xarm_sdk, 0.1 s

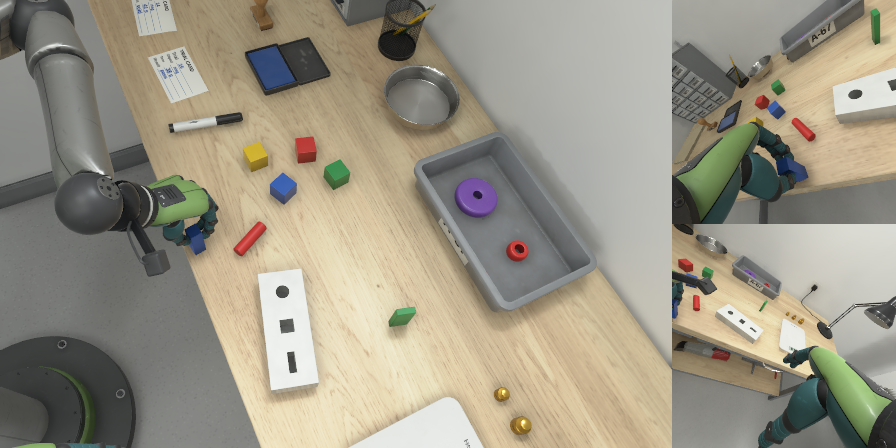R 513 0 236, 0 0 -100, 90 43 0, 96, tips 15 -12 123, 24 105 124, 6 106 125, -10 40 66, -21 39 60. L 480 352 54, 0 0 -100, -54 -84 0, 15, tips 14 -30 124, 24 -59 126, 7 -61 125, -9 -40 60, -21 -40 54. Camera 720 47 814, -4 46 -89, 96 26 10
right.set_servo_cartesian([512.7, 0.0, 235.6, -180.0, 0.0, 115.7])
right.set_gripper_position(850)
right.move_thumb(15.0, -12.3, 123.0)
right.move_index(23.7, 105.4, 124.3)
right.move_middle(6.0, 106.3, 125.3)
right.move_ring(-10.0, 39.7, 66.0)
right.move_little(-21.4, 38.8, 59.7)
left.set_servo_cartesian([479.7, 351.9, 53.8, 180.0, 0.0, -32.5])
left.set_gripper_position(131)
left.move_thumb(14.5, -30.3, 124.3)
left.move_index(23.9, -59.1, 126.0)
left.move_middle(6.6, -60.9, 125.4)
left.move_ring(-9.5, -40.1, 60.1)
left.move_little(-20.7, -39.8, 54.0)

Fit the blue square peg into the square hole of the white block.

right.set_servo_cartesian([512.8, 0.0, 235.7, -180.0, 0.0, 115.7])
right.move_thumb(14.9, -12.0, 123.1)
right.move_middle(5.4, 106.3, 125.3)
right.move_ring(-10.1, 39.9, 66.7)
right.move_little(-20.6, 39.0, 59.5)
left.set_servo_cartesian([479.7, 351.9, 65.8, 180.0, 0.0, -32.5])
left.set_gripper_position(4)
left.move_thumb(16.8, -50.6, 117.6)
left.move_index(21.9, -48.3, 122.3)
left.move_middle(5.8, -51.9, 121.9)
left.move_ring(-9.5, -40.1, 57.6)
left.move_little(-20.6, -39.9, 52.5)
